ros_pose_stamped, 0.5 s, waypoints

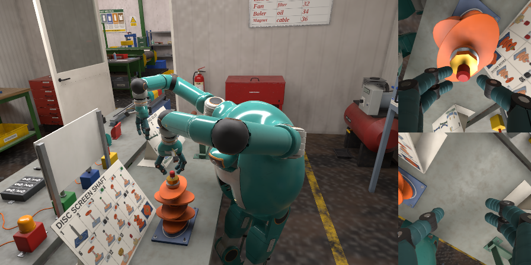R 362 -356 1097, 1 0 -100, 1 -100 0, 59, tips 0 -39 146, 12 37 147, -12 37 146. L 359 -41 1054, -6 -23 -97, 98 -18 -2, 34, tips 0 26 146, 12 -25 147, -12 -25 146. Base. Camera 678 806 1580, -43 -82 -38, -88 48 -4
right_pose: {position: {x: 0.3617, y: -0.3565, z: 1.0967}, orientation: {x: -1.000, y: -0.007, z: -0.003, w: 0.000}}
right_gripper: {position: 0.0589}
right_thumb: {thumb_x: 0.0000, thumb_y: -0.0386, thumb_z: 0.1456}
right_index: {index_x: 0.0115, index_y: 0.0374, index_z: 0.1466}
right_middle: {middle_x: -0.0115, middle_y: 0.0372, middle_z: 0.1465}
left_pose: {position: {x: 0.3593, y: -0.0412, z: 1.0543}, orientation: {x: 0.763, y: 0.635, z: -0.100, w: 0.070}}
left_gripper: {position: 0.0340}
left_thumb: {thumb_x: 0.0000, thumb_y: 0.0262, thumb_z: 0.1457}
left_index: {index_x: 0.0115, index_y: -0.0251, index_z: 0.1467}
left_middle: {middle_x: -0.0115, middle_y: -0.0246, middle_z: 0.1465}
base: {forward: 0.0000, left: 0.0000, turn_left: 0.000}

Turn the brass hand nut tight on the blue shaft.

right_pose: {position: {x: 0.3613, y: -0.3566, z: 1.0966}, orientation: {x: -1.000, y: -0.007, z: -0.004, w: 0.000}}
right_gripper: {position: 0.0593}
right_thumb: {thumb_x: 0.0000, thumb_y: -0.0393, thumb_z: 0.1456}
right_index: {index_x: 0.0115, index_y: 0.0371, index_z: 0.1467}
right_middle: {middle_x: -0.0115, middle_y: 0.0376, middle_z: 0.1465}
left_pose: {position: {x: 0.3385, y: -0.0238, z: 1.1038}, orientation: {x: 0.764, y: 0.633, z: -0.104, w: 0.069}}
left_gripper: {position: 0.0341}
left_thumb: {thumb_x: 0.0000, thumb_y: 0.0267, thumb_z: 0.1453}
left_index: {index_x: 0.0115, index_y: -0.0249, index_z: 0.1468}
left_middle: {middle_x: -0.0115, middle_y: -0.0245, middle_z: 0.1462}
base: {forward: -0.0007, left: -0.0003, turn_left: 0.000}
